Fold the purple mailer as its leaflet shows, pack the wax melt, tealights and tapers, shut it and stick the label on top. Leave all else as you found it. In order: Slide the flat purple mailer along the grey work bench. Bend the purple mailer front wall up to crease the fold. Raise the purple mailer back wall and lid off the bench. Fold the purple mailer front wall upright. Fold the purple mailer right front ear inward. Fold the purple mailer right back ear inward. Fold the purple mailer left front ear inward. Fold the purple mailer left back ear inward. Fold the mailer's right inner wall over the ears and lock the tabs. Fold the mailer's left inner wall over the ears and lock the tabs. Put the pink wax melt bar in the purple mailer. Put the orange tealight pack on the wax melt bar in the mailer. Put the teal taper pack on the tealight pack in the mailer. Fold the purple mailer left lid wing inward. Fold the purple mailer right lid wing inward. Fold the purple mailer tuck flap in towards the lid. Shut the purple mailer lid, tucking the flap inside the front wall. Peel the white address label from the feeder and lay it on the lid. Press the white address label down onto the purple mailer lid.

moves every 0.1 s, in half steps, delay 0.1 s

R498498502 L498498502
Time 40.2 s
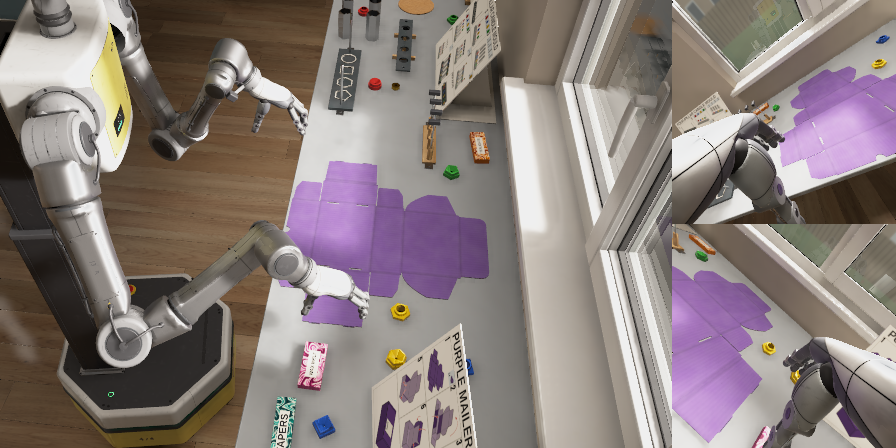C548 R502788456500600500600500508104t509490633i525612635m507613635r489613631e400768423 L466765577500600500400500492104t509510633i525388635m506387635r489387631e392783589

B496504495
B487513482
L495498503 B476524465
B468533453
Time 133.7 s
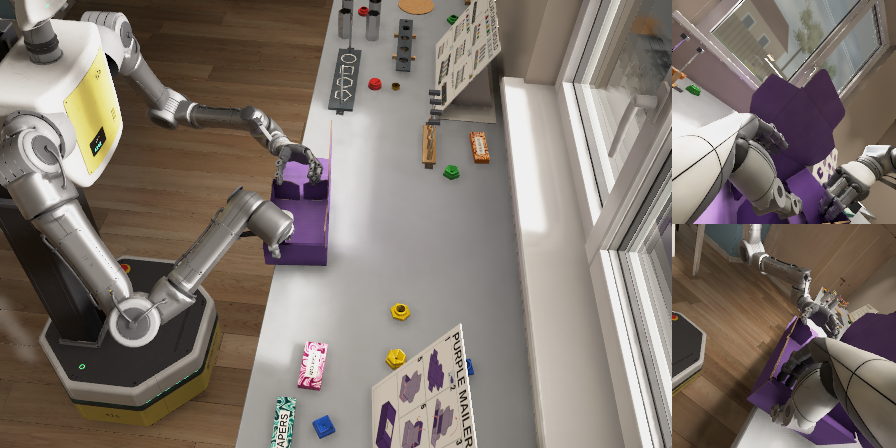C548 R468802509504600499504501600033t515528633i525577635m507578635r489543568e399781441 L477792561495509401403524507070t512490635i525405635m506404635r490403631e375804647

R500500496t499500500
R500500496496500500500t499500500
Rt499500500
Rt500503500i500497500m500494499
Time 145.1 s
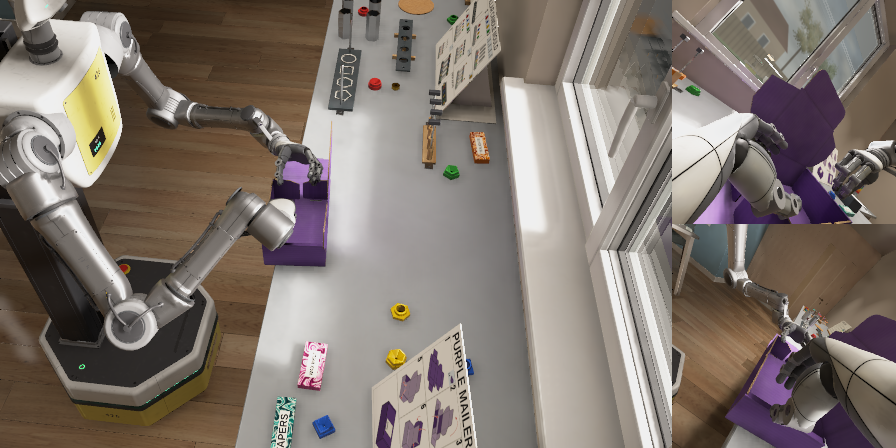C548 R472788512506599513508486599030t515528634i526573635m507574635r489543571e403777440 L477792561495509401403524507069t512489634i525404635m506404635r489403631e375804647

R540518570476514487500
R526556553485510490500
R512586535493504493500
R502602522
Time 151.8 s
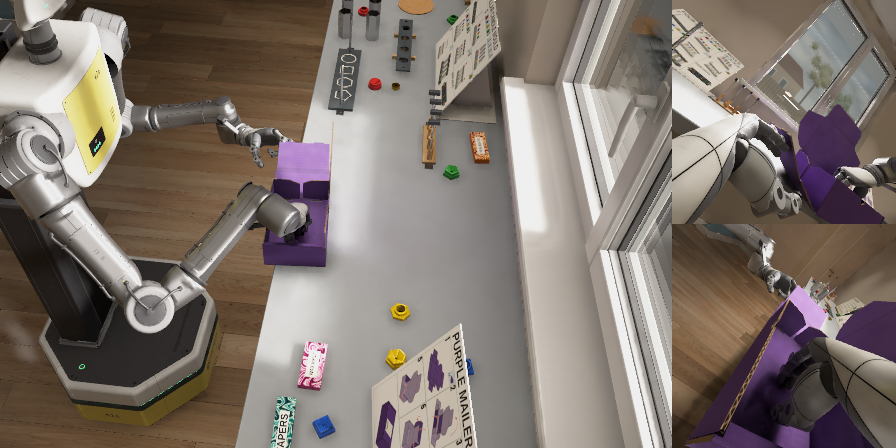C548 R479812525514599500514498599030t515527634i526573635m507574635r489543571e403785452 L459806596525507403411541480062t512489634i525410636m507410636r489457571e339807638

L507478491523510471500
L507478489523510471500
Rt500498500i501512502 L509476487523508469500i501499500
L508476485523508469500
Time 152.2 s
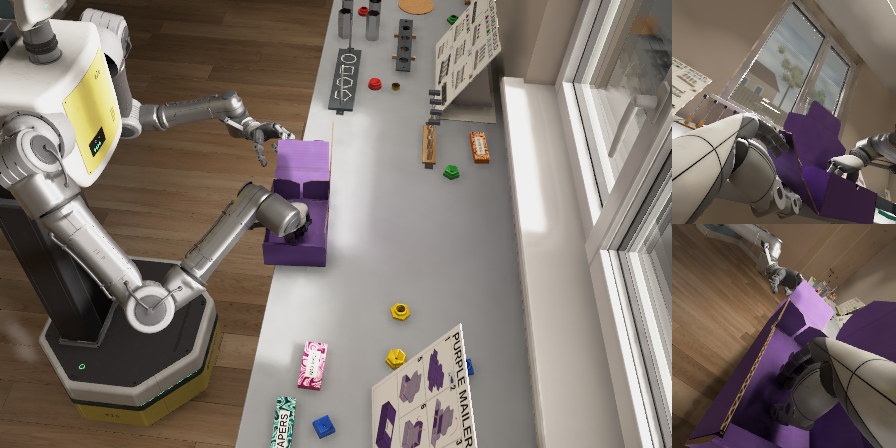C548 R479812525514599500514498599030t515528635i526574636m507574635r489543571e403785452 L461802594521518404421561494063t512489634i526410636m507410636r489457571e346808640

L508478485523508469500i500499499
L506478483525508471500
Rt500498500 L506478483525508471500
L506480481523510471500
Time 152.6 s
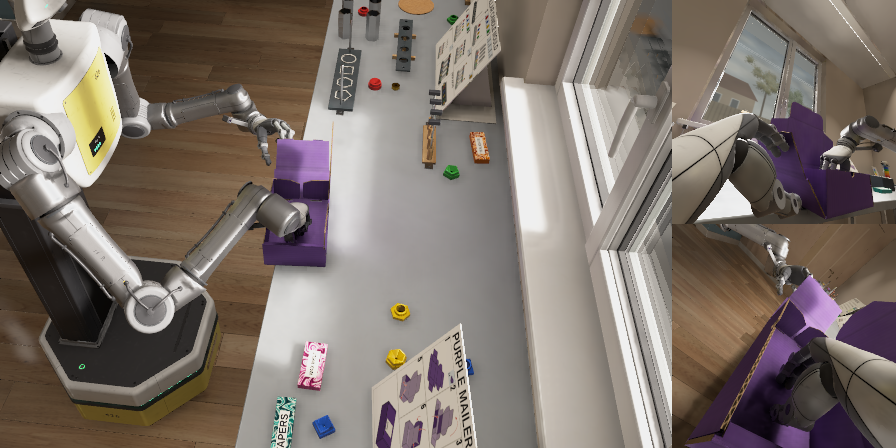C548 R479812525514599501514497599030t515527634i526574636m507574635r489543571e403785452 L462798592521529407434575508063t512489634i525410635m507410636r489457571e350808641

L508482479523510471500i501499500
Rt500499500 L508482477523508471500
L508480479523508469500
L506482477523508469500i500499501
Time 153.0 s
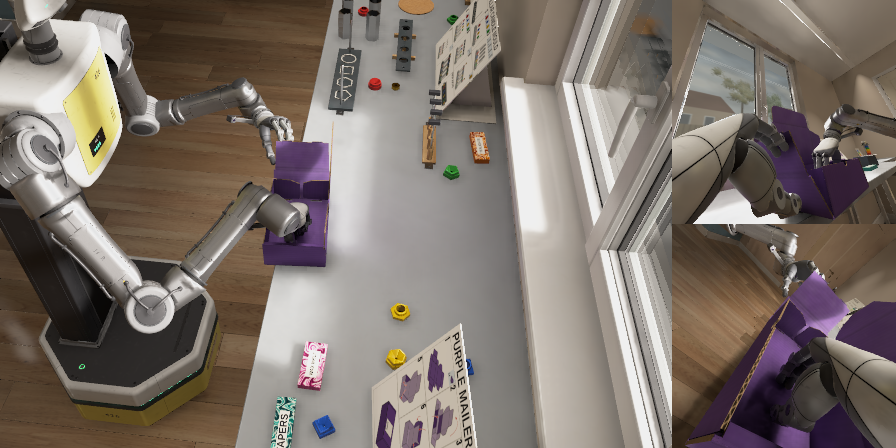C548 R479812525514599501514497599031t515527634i525574636m507574635r489543571e403785452 L464795588523540411452584525063t512489634i526409635m507410636r489457571e357808643

L508484477523508471500
L507488475525508471500
Ri502512501 L507488475525508471500
L507488473523508471500i500501500
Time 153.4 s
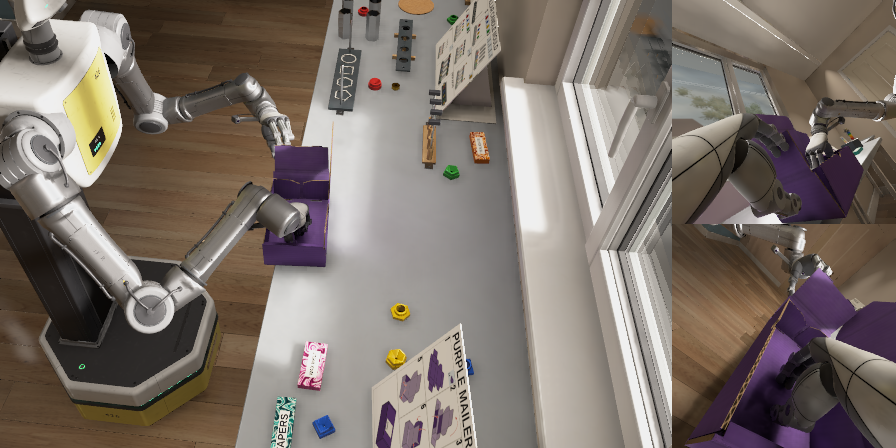C548 R479812525514599501514497599031t515527634i525574636m507574635r489543571e403785452 L466792583528550418475586544063t512489634i526408636m507410636r489457571e365806645

L507488473523508471500
Rt500499500 L507488473525508471500
L505490473525508471500
L506490459526510481500
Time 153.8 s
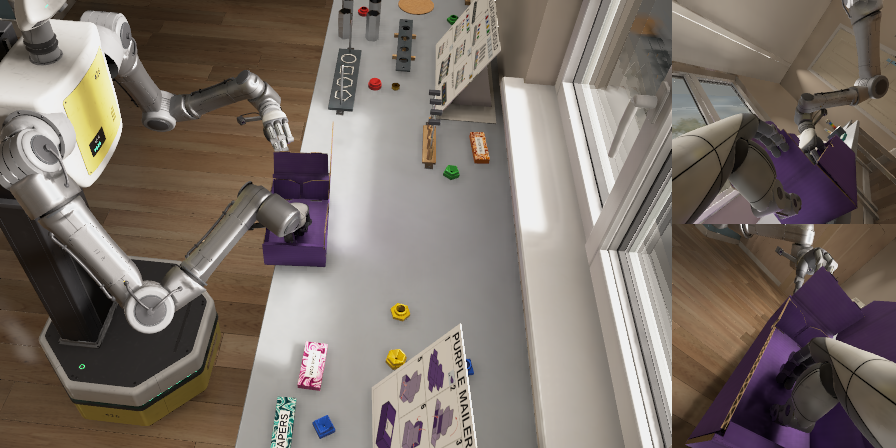C548 R479812525514599500514498599031t515527634i526574635m507574635r489543571e403785452 L468790578534557425493581558063t512489634i526409636m507410636r489457571e370805646

Ri501510502 L506492441528514497500
Rt500504499i500501500m499498499r500500499 L505500433531514505500
Rt500507499i500498500m499496499r500500497 L503514439533512504500
Rt500507499 L502528449533512504500
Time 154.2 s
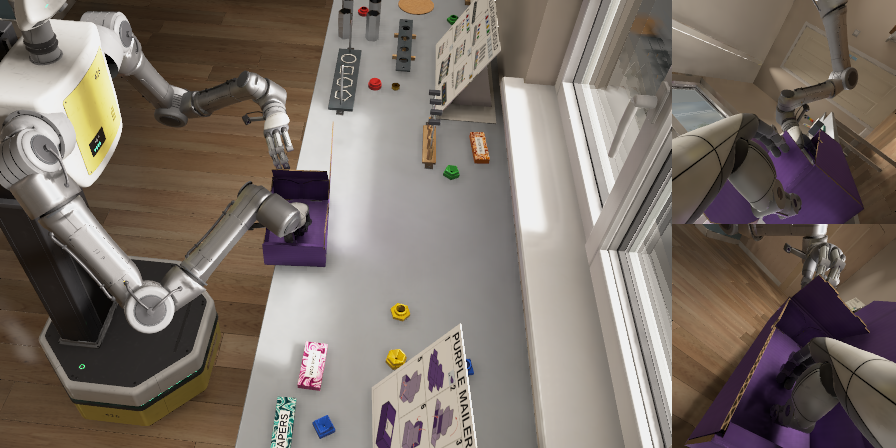C548 R479812526514599500514498599030t515527634i526574635m507573635r489544571e403785452 L469790567530571436505566575062t512489634i525412636m507410636r489457571e384802648

Rt500507499r500500497 L504538459532512502500i501497500
Rt500505499i500499500r500500497 L501532476522508502500
Rt500502500m500501500r500500497 L499514490i500498500
Rt499500500m500502500r500501497
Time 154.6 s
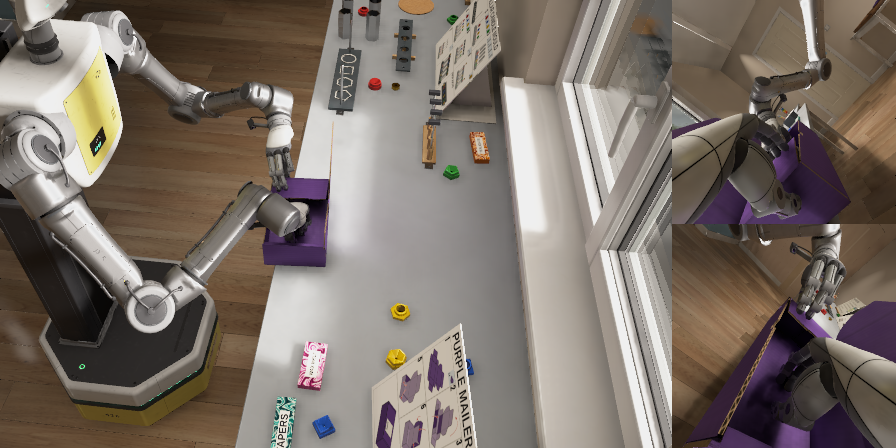C548 R479812526514599501514497599023t516532633i526572634m506570634r489544567e403785452 L469797560525582448509552585063t512489634i526409636m507410636r489457571e392799647

Ri500500501r500501499
Rt499498501r500501501 L500500498i500501500
Ri500501501m500501501r500500502 Lt500499500i500500499m500501500
Rr500499503 L500502498504498502500t501495500i500504500m500505500
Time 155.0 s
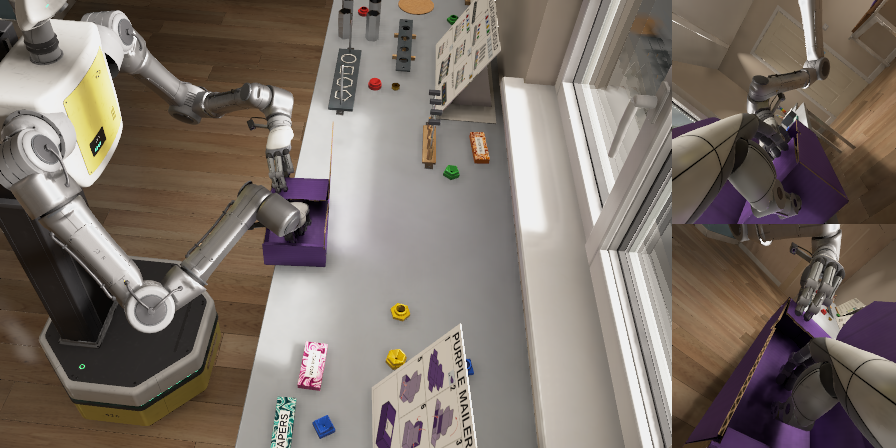C548 R479812526514599501514497599024t515532634i525572635m506572635r489545566e403785452 L469797560525582448509551585064t512489634i525408635m507410636r489457571e392799647

Rt499497500 L502504498510498503500i500505500
Rr500500502 L502504498515498504500t500500501i500506501m500505500
L502504498515498506500t500501500i500505500m500506500
Rr500500501 L502502498513498505500i500499500
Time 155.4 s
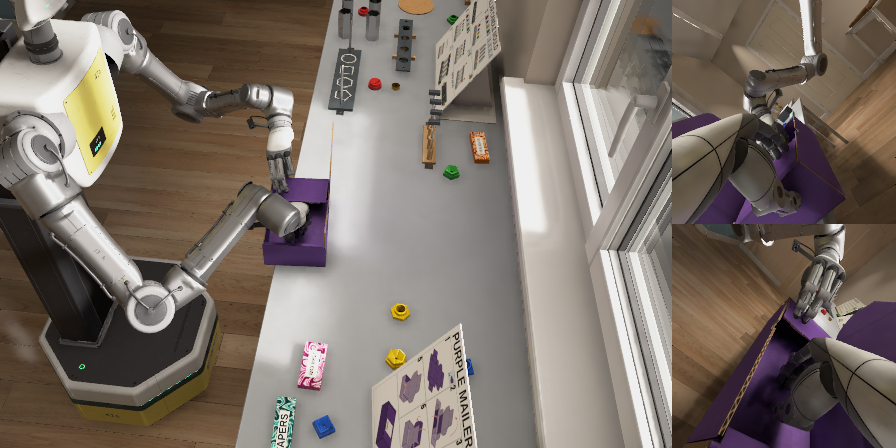C548 R479812526514599501514497599025t515531633i525572635m506573635r489544568e403785452 L470798560523586454507545589058t512487634i526411636m507415636r489457571e394799647

L502504500513500505500t500496499i500501499m500502499
Rr500500501 L502504500513500505500t500492500i500502500m500502499r500500499
Rr500500501 L502504498513500505500t500493500r500499498
L500504498513500505500r500499498
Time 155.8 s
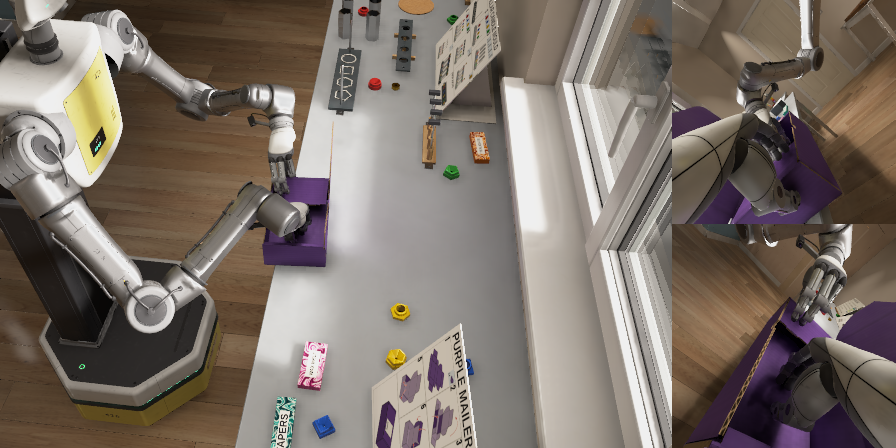C548 R479812526514599501514497599025t515531633i525572635m506573635r489544569e403785452 L470799561520590462505538593053t513484634i526413635m507417635r489457571e398797647

L500502500511500505500t500494499i500504500m499506499r500500498
L500502500511500505500t500494499
L500504498510500503500t500495499i500504499m500506499r500500499
Rm500501500 L500504498510498503500t500494500i500504500m500506500
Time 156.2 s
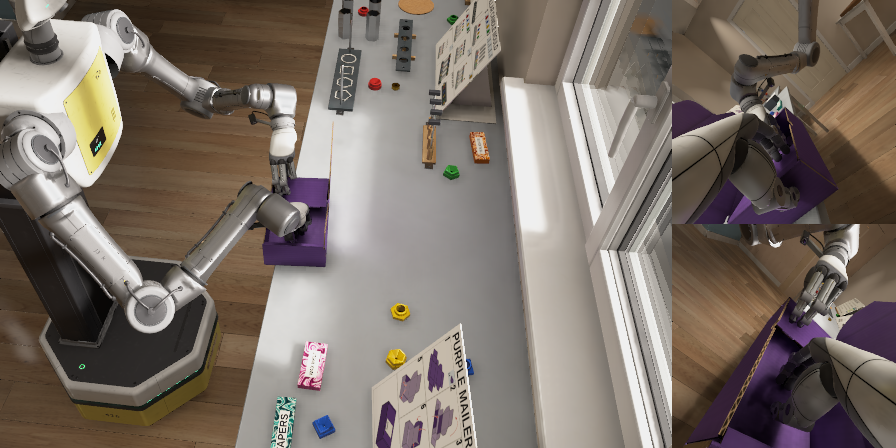C548 R479812526514599501514497599025t515531633i525572635m506573635r489544570e403785452 L470800561517594470504530595047t514481634i526416635m506419635r489456568e402795648

L500502500511500505500t499495500
L500502500509500505500t500494499
L500504500509500505500t500493499i500503500m500506499
L500504502508500503500t500493499
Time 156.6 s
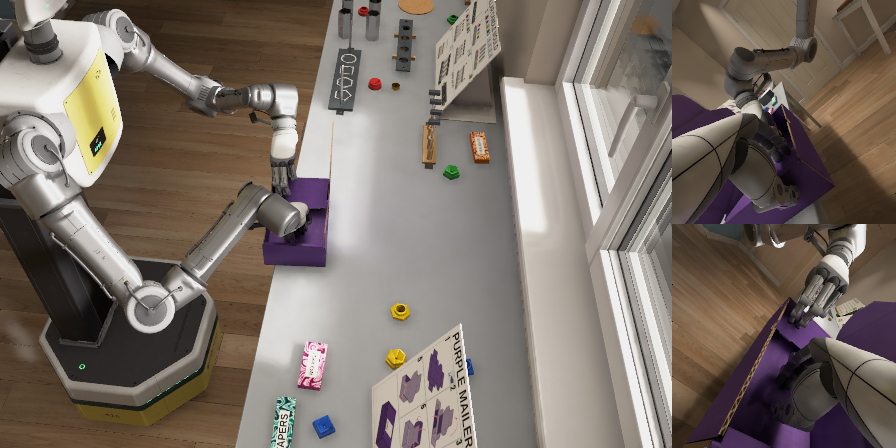C548 R479812526514599501514497599026t515531633i525572635m506574635r489544570e403785452 L470800561514596477503523597042t514478634i526419635m507421636r489456568e405793647

L500504502508500503500t500494499i500503499m500507498
L500504500508500503500t500495499
L500502500509500505500t500496500i499503500m500507499
L500502500509500505500t500496500
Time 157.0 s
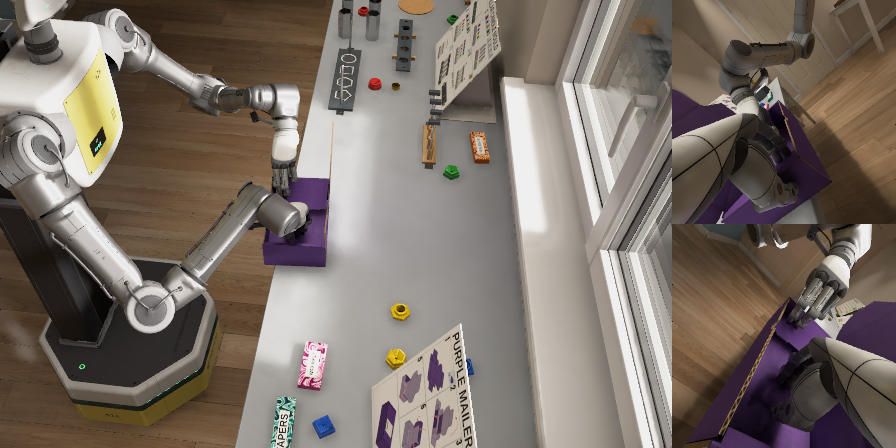C548 R479812526514599501514497599026t515531633i525572635m506574635r489544570e403785452 L470801562512598482502518598037t514475633i526422635m507423635r489456568e408791647

L500502500511500505500t500496500i500501500m500505499
Rm500499500 L500502500510500503500
L500502502510500503500
L500502502508500503500
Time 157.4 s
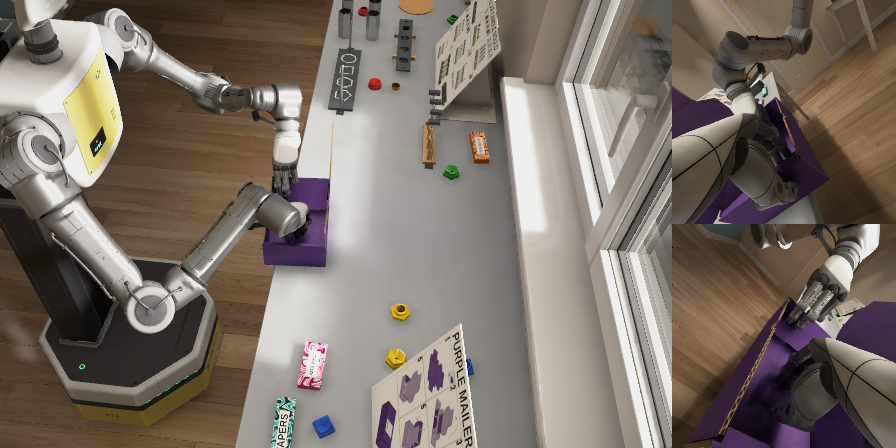C548 R479812526514599501514497599026t515531633i525572635m506573635r489544570e403785452 L470801562509599489502511599034t515473634i526423635m507423635r489456568e412789646

L500502502508500503500t500498499
L500502502509500505500t499498500
L500502502509500505500t499499500e511496489
L500502502508498503500t499499500
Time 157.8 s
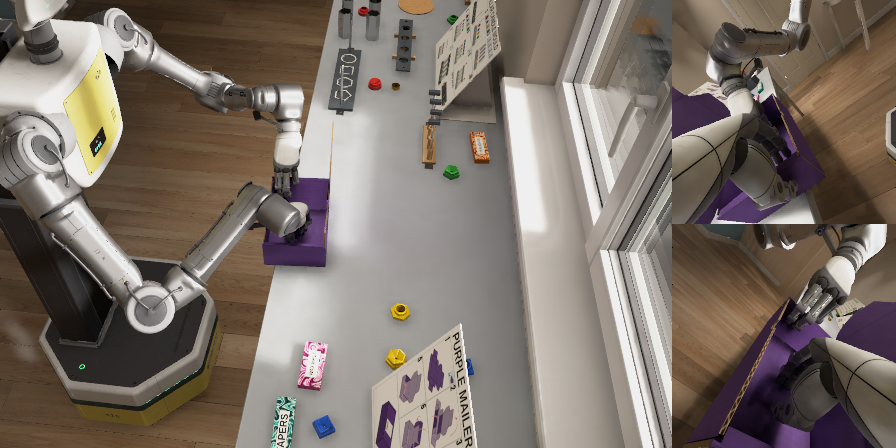C548 R479812526514599501514497599025t515531633i525572635m506573635r489544570e403786452 L471802563506600494502506600032t515472633i526423635m507423635r489456568e414788646

L498500502508498503500t499500500
L498500502506500503500t499500500
L500502502506500501500t499500500
L500500502506500501500t499500500
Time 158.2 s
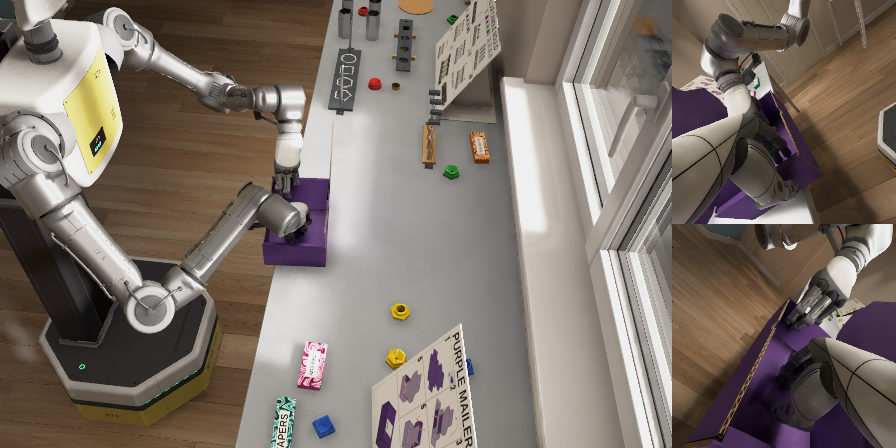C548 R479812526514599501514497599025t515531633i525572635m506573635r489544570e402785452 L470802563504600499501501600032t515472633i526423635m507424635r489456568e415787644

Rm500501500 L500500504506500501500
L500500504506500499500t499500500
Lt499500500
L500500502504500500500t499500500
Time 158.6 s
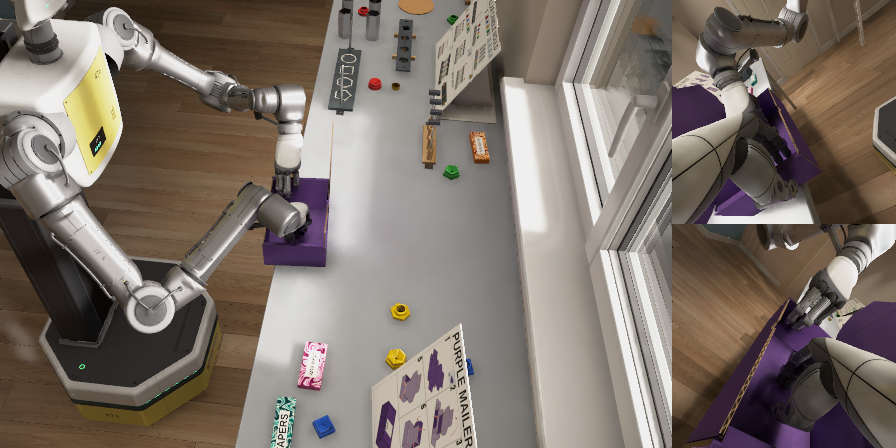C548 R479812526514599501514497599026t515531633i525572635m506574635r489544570e402785452 L471802564504600503501497600032t515472634i526423635m507423635r489456568e417786644

Rt500499501m500499500 Lt499500500
Rr500500499 Lt499499500
Lt499499500
Lt500497499i500503500m500507499
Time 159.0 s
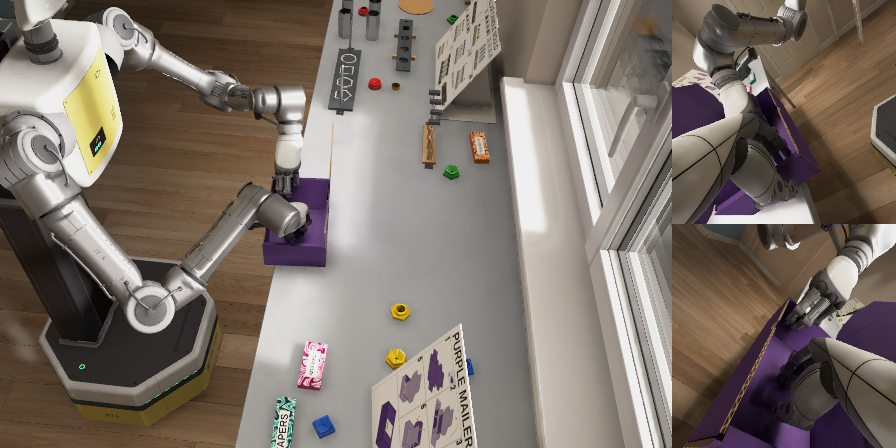C548 R479812526514599501514497599025t515531634i525572635m506573635r489544569e402785452 L471802564504600504501496600032t515471634i526423635m507423635r489456568e417786644

Rt499498500 Lt500497499
Lt500497500m500507499
Lt499498500i500503500m500507498
Rr500500501 Lt499498500
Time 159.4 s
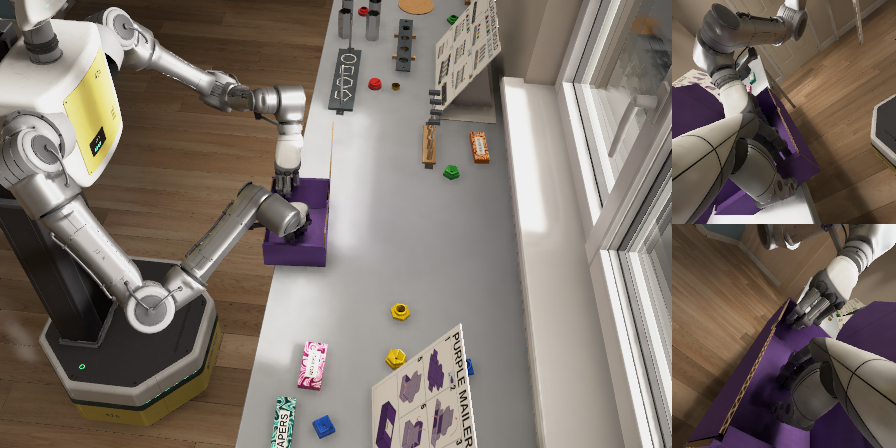C548 R479812526514599501514497599025t515531633i525572635m506573635r489544569e403785452 L471802564504600504501495600027t516468633i526425635m507425636r489456568e417786644

Rt499498501m500501500 Lt499498500i500503500m499507499
Lt499499500
Lm499507498
Lt499500500m500506498
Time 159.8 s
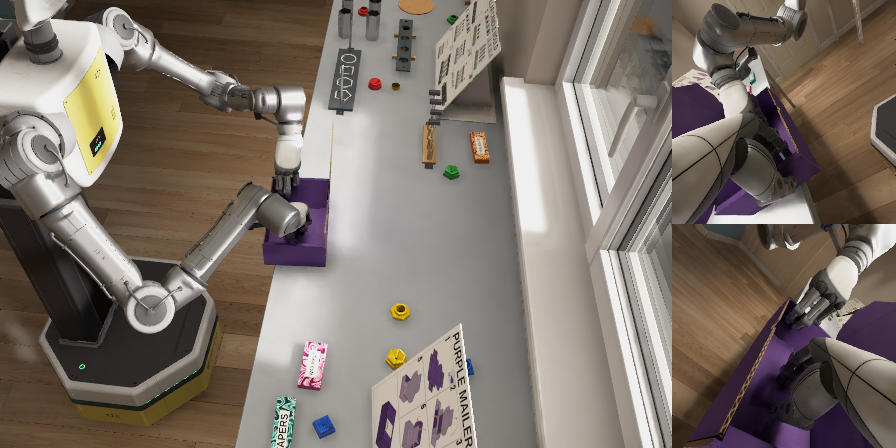C548 R479812526514599501514497599025t515532634i525573635m506574635r489544570e403785452 L471802564504600504501495600024t516467633i526427635m506427636r489456568e417786644

R500500500500500500500 L500500500t499500500
Lt499500499
Lt500497499i499503499m500507498
Lt500494499i499503500
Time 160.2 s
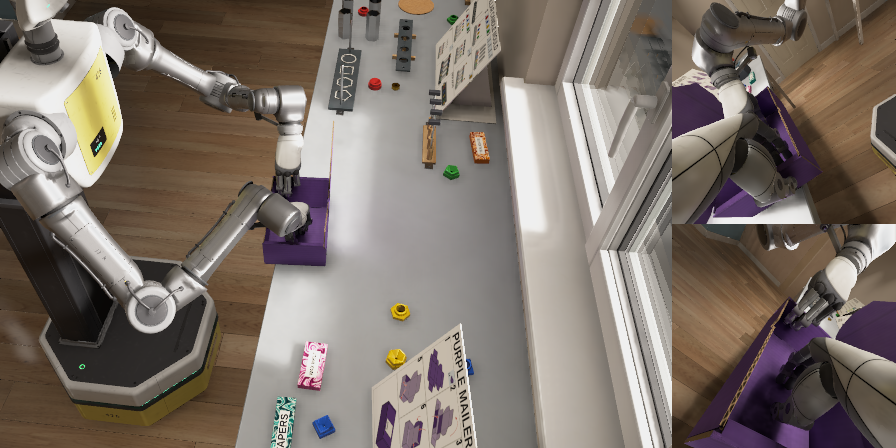C548 R479812526514599501514497599027t515530634i526573635m506574635r489544570e403785452 L471803564504600505501495600023t516468633i525428635m507429635r489456568e417786644

Lt500493499i500503500r500500499
Lt500492498m500506498
Lt500491498i500504499m500508498r500500498
Lt501490498i499505499r500499498
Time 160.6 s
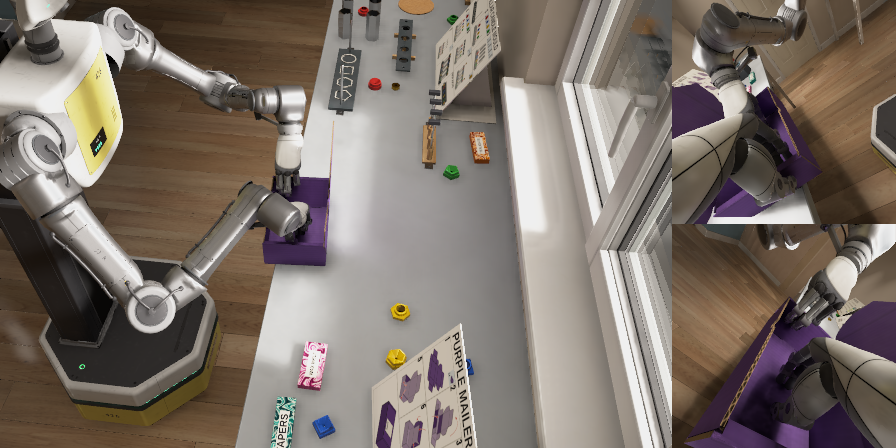C548 R479812526514599501514497599027t515530634i526573635m506574635r489544570e403785452 L471803564504600504501496600020t516467633i526430635m507430635r489456567e417786644

R496506496 L498496500t501489497m499508497
R494512497498500500500 Lt501487496i499505498m499509497r500499498
R493516495 L498496500t501486496i500505498m499509497
Lt501486496
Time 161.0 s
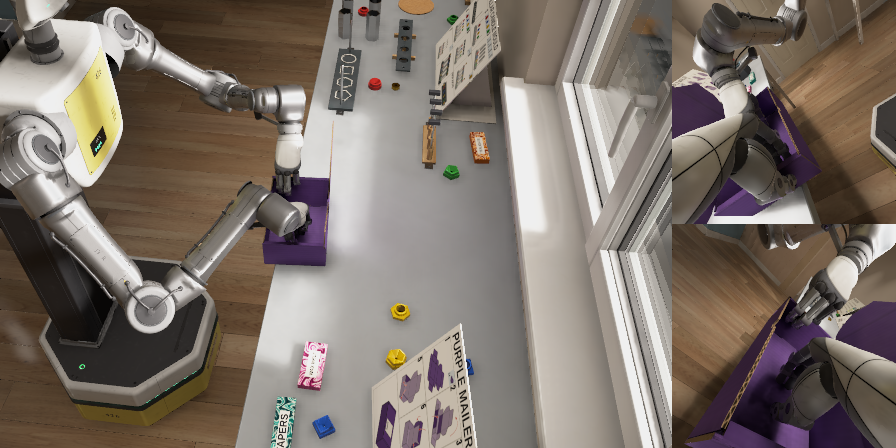C548 R479812526515599500514498599027t515530634i525573635m506574635r489544570e402785452 L471802564504600504501496600015t516464633i525434634m507433635r489455564e417786644

Lt501485495i500504499m500509497
Lt501484495i499506499m500510497
Lt501482494m499511496
Lt501481493i499507498
Lt502479493i499508498m499512495r500500499
Lt502478492m500513495r500500498
Lt502477491i499509497m500514494
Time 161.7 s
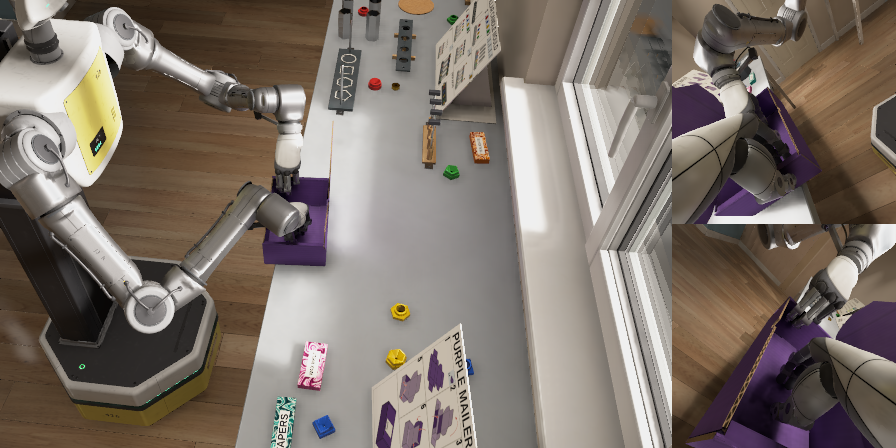C548 R479812526515599500514497599027t515530634i525574635m506574635r489544570e402785452 L471802564504600504501496600014t516464633i525434634m506434636r489455564e417786644

L498498498500500500500t502475491m499514494
Lt502475491i499509497r500499499
Lt502475490
Lt502475490r500499499
Lt502475490
Lt502475490r500500499
L500496502492500503500t502475490
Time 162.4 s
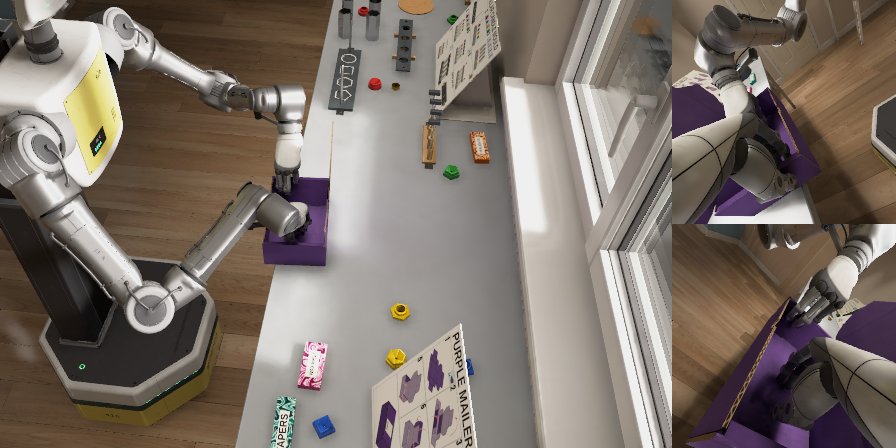C548 R479812526515599500514497599027t515530634i525574635m506574635r489544570e402785452 L470802564504600504501496600013t516464634i525435635m507434636r489454561e417786644

L501494506481500506500t502475490
L499494508473500507500t502474489i498510496m499515493
L499494508468500503500t502471487i498513495m499517491
L499494508466500502500t503468485i498515494m499519490
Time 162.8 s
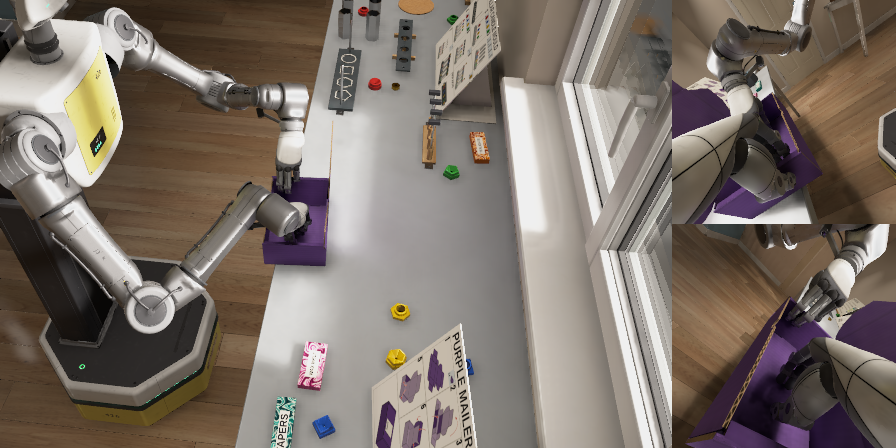C548 R479812526515599501514497599027t515530634i525574635m506574635r489544570e402785452 L470802565500600492502508600012t516463633i525434635m507434636r489454560e414787646

L499496506466500500500t503468485m499520490
R496516496 L500496504476500501500t503469485i497516494
L500496502488498501500t502469486
Lt502470486
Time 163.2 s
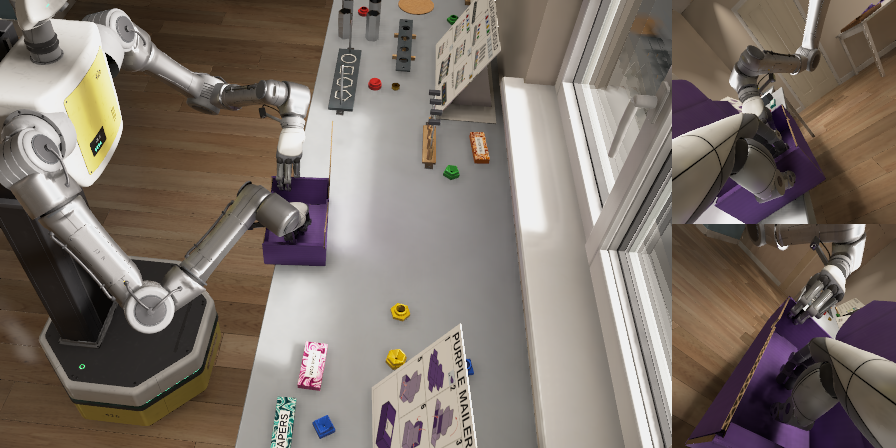C548 R479812526515599500514498599027t515530634i525573635m506574635r489544570e402785452 L471802566500595470501530595008t517460632i526436634m507436636r489454560e406792648

Lt502470486
Lt502471486i498512495
Lt502469485i498513495m499517491
L500500496t500477491i499509497m499514494
